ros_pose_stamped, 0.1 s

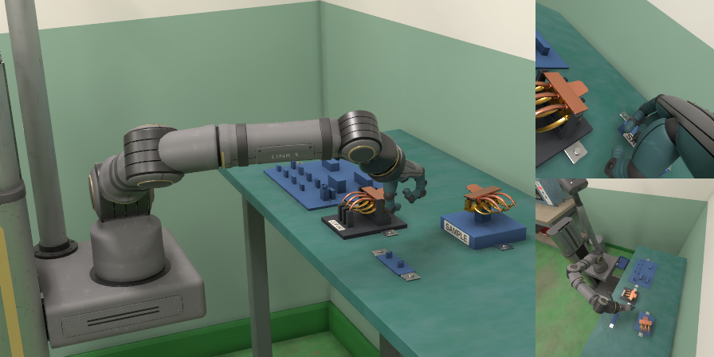R 490 -265 857, 12 21 -97, 95 26 17, 11, tips 14 23 91, 14 56 92, 5 36 62. Base. Camera -163 -1525 1399, 30 90 -32, 94 -33 -5
pose: {position: {x: 0.4905, y: -0.2648, z: 0.8573}, orientation: {x: -0.595, y: -0.794, z: -0.121, w: 0.017}}
gripper: {position: 0.0107}
thumb: {thumb_x: 0.0142, thumb_y: 0.0229, thumb_z: 0.0907}
index: {index_x: 0.0144, index_y: 0.0560, index_z: 0.0922}
middle: {middle_x: 0.0053, middle_y: 0.0364, middle_z: 0.0619}
base: {forward: 0.0000, left: 0.0000, turn_left: 0.000}

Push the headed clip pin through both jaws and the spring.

pose: {position: {x: 0.5033, y: -0.2835, z: 0.8740}, orientation: {x: -0.596, y: -0.794, z: -0.120, w: 0.016}}
gripper: {position: 0.0103}
thumb: {thumb_x: 0.0143, thumb_y: 0.0235, thumb_z: 0.0902}
middle: {middle_x: 0.0053, middle_y: 0.0365, middle_z: 0.0620}
base: {forward: 0.0000, left: -0.0002, turn_left: 0.000}
